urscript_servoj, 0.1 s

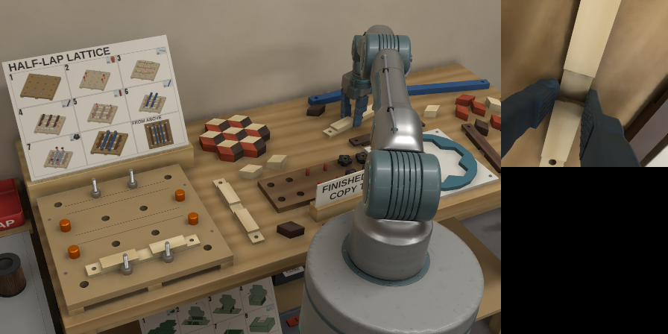R joints 29 77 42 0 61 -135, 690 -370 17, 0 -1 -100, -96 -28 0, 31. Torso joints 298. Base. Camera -657 631 1077, 72 -34 -60, -41 -91 2
servoj([0.5093, 1.3453, 0.7329, -0.0085, 1.0569, -2.3581])
rq_move(167)
set_torso([0.298])
set_base([0.000, 0.000, 0.0000])

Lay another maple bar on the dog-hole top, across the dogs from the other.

servoj([0.5088, 1.2959, 0.7645, -0.0084, 1.0738, -2.3578])
rq_move(255)
